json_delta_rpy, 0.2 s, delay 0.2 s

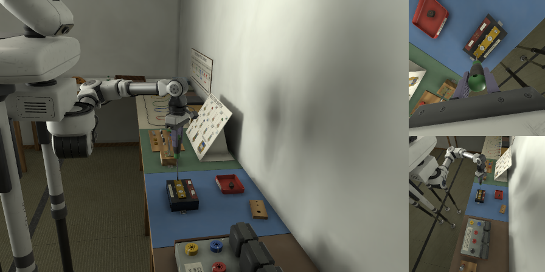R 574 224 228, 3 -1 -100, -54 -84 -1, 31. Base. Camera 491 -907 709, 16 92 -37, 99 -14 7

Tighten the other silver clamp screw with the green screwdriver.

{"arm": {"position": {"x": 1.8, "y": 0.1, "z": -0.1}, "rotation": {"roll": 0.3, "pitch": -0.2, "yaw": -23.5}, "grip": 0.20}}
